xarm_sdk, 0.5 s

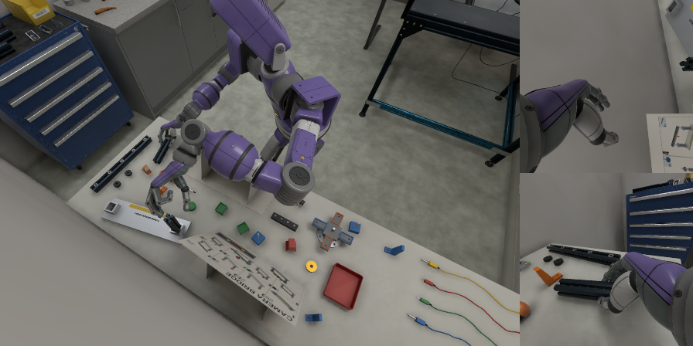R 517 -267 18, 50 44 -74, 67 -74 1, 24, tips 15 30 123, 24 68 125, 7 69 125, -10 40 64. L 576 298 397, 23 72 -65, -96 27 -4, 54, tips 14 -13 124, 24 -81 125, 6 -81 125, -10 -40 66. Base. Camera 511 663 1063, -26 -45 -85, -87 50 1
right.set_servo_cartesian([517.4, -266.7, 18.2, 179.3, -42.1, 42.3])
right.set_gripper_position(212)
right.move_thumb(14.8, 29.5, 123.5)
right.move_index(23.8, 68.0, 125.3)
right.move_middle(6.9, 68.8, 124.7)
right.move_ring(-9.9, 40.2, 63.8)
left.set_servo_cartesian([576.0, 298.3, 397.3, -176.9, 49.2, -103.5])
left.set_gripper_position(475)
left.move_thumb(14.5, -12.6, 124.5)
left.move_index(23.6, -81.2, 125.1)
left.move_middle(6.1, -81.3, 125.1)
left.move_ring(-9.9, -40.2, 65.8)
base.move(0.0, 0.0, 0.0)

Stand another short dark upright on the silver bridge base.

right.set_servo_cartesian([515.7, -266.3, 49.3, 180.0, -42.0, 41.9])
right.set_gripper_position(79)
right.move_thumb(17.2, 50.5, 116.8)
right.move_index(21.9, 54.0, 121.2)
right.move_middle(5.9, 56.9, 120.6)
right.move_ring(-9.9, 40.2, 58.9)
left.set_servo_cartesian([576.1, 298.1, 397.5, -176.8, 49.2, -103.5])
left.set_gripper_position(474)
left.move_thumb(14.6, -12.4, 124.5)
left.move_index(23.6, -81.3, 125.1)
left.move_middle(6.1, -81.4, 125.0)
left.move_ring(-9.9, -40.0, 65.3)
base.move(-0.1, 0.0, 0.0)
